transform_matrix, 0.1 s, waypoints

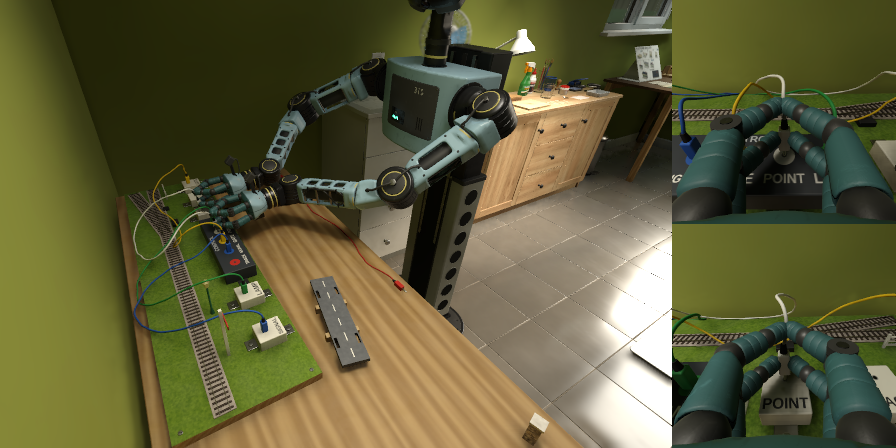R 693 -203 89, 99 1 -14, 1 -100 -2, 0, tips 19 -2 130, 19 7 132, -19 11 130, -19 -10 130. L 681 -58 96, 99 1 -14, 1 -100 -2, 0, tips 19 3 131, 19 -6 132, -19 -10 131, -19 11 131. Base. Camera 818 783 605, -43 -72 -55, -87 50 3
right matrix: 0.143 0.008 0.990 0.693 -0.019 -1.000 0.011 -0.203 0.989 -0.020 -0.143 0.089; gripper: 0.000; thumb: 0.019 -0.002 0.130; index: 0.019 0.007 0.132; middle: -0.019 0.011 0.130; ring: -0.019 -0.010 0.130
left matrix: 0.137 0.010 0.991 0.681 -0.022 -1.000 0.013 -0.058 0.990 -0.023 -0.137 0.096; gripper: 0.000; thumb: 0.019 0.003 0.131; index: 0.019 -0.006 0.132; middle: -0.019 -0.010 0.131; ring: -0.019 0.011 0.131
base: 0.000 0.000 0.000

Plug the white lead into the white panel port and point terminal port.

right matrix: 0.156 0.008 0.988 0.691 -0.017 -1.000 0.011 -0.203 0.988 -0.018 -0.156 0.082; thumb: 0.019 0.027 0.107; index: 0.019 -0.038 0.090; middle: -0.019 -0.031 0.097; ring: -0.019 0.031 0.096
left matrix: 0.141 0.010 0.990 0.679 -0.020 -1.000 0.013 -0.057 0.990 -0.022 -0.141 0.089; thumb: 0.019 -0.028 0.108; index: 0.019 0.038 0.091; middle: -0.019 0.034 0.094; ring: -0.019 -0.032 0.095
